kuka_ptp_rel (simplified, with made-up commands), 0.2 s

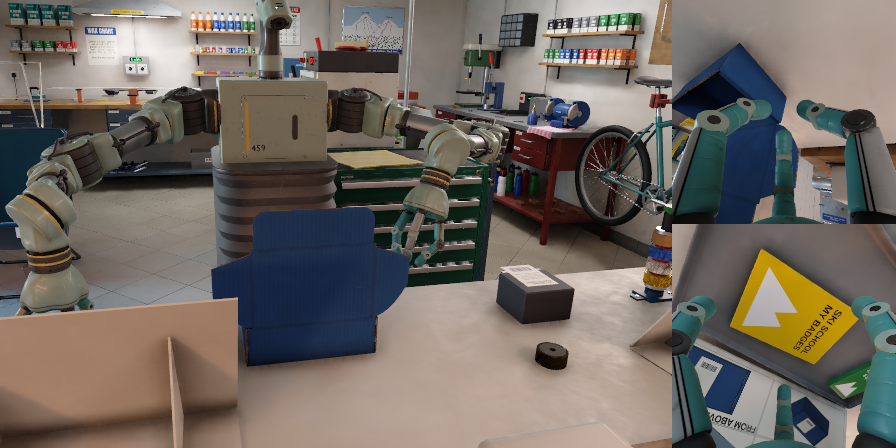R joints 74 40 -71 51 109 -107 -53, 615 -413 922, 0 1 -100, -11 99 1, 138, tips 0 -77 146, 66 39 147, -66 39 147. L joints 74 57 -73 111 110 -84 -17, 507 221 1004, 22 -37 -90, 9 93 -36, 30, tips 0 23 147, 20 -12 146, -20 -12 147. Torso joints 424. Base. Camera 1458 -171 1393, -92 23 -30, 23 97 2

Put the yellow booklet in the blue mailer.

R: PTP_REL {A1 -2.54, A2 -0.59, A3 0.21, A4 -1.24, A5 -2.40, A6 3.39, A7 -2.23}
R: GRIP(139.2)
R: SET_thumb({thumb_x 0.0, thumb_y -0.8, thumb_z 1.0})
R: SET_index({index_x 0.9, index_y -0.3, index_z 0.2})
R: SET_middle({middle_x -1.3, middle_y 0.6, middle_z 0.6})
L: GRIP(29.8)
